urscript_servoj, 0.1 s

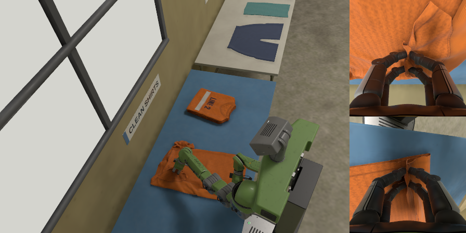R joints -10 -37 21 117 160 128 44, 245 -62 845, -11 41 -90, -24 87 43, 0, tips 19 -9 146, 18 7 147, -18 6 148, -18 -9 146. L joints -24 46 -2 42 140 83 109, 685 -1 851, 35 13 -93, -26 96 3, 0, tips 18 8 144, 18 -8 144, -18 -8 144, -18 6 144. Torso joints 772. Base. Camera -105 766 2710, 44 -48 -76, -83 -54 -13
servoj([-0.1702, -0.6439, 0.3677, 2.0339, 2.7948, 2.2279, 0.7725]) # right
rq_move(255) # right
set_thumb([0.019, -0.009, 0.146]) # right
set_index([0.018, 0.007, 0.147]) # right
set_middle([-0.018, 0.006, 0.148]) # right
set_ring([-0.018, -0.009, 0.146]) # right
servoj([-0.4208, 0.7949, -0.0292, 0.7315, 2.4413, 1.4523, 1.8943]) # left
rq_move(255) # left
set_thumb([0.018, 0.008, 0.144]) # left
set_index([0.018, -0.008, 0.144]) # left
set_middle([-0.018, -0.008, 0.144]) # left
set_ring([-0.018, 0.006, 0.144]) # left
set_torso([0.772])
set_base([0.000, 0.000, 0.0000])

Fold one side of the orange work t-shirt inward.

servoj([-0.1551, -0.6471, 0.3747, 2.0346, 2.7847, 2.2450, 0.7502]) # right
set_thumb([0.019, 0.013, 0.134]) # right
set_index([0.018, -0.024, 0.125]) # right
set_middle([-0.018, -0.026, 0.124]) # right
set_ring([-0.018, 0.023, 0.125]) # right
servoj([-0.4239, 0.8043, -0.0333, 0.7215, 2.4416, 1.4475, 1.9004]) # left
set_thumb([0.018, -0.007, 0.135]) # left
set_index([0.018, 0.017, 0.128]) # left
set_middle([-0.018, 0.016, 0.128]) # left
set_ring([-0.018, -0.018, 0.128]) # left
set_base([0.000, 0.000, -0.0001])
